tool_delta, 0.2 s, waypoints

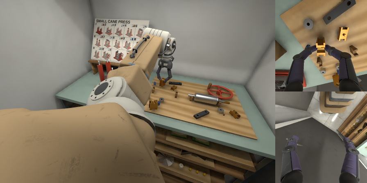R 347 181 -249, 0 100 0, -17 0 99, 126, tips 0 -74 146, 0 74 147. L 168 415 693, 0 100 0, 74 0 -67, 17, tips 0 17 146, 0 -17 146. Base. Head 80 36. Camera 479, 0 59 81, 100 0 0

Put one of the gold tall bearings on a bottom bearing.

R500500500500500500500 L499498465500500498485t500484493i500524490 B500500500
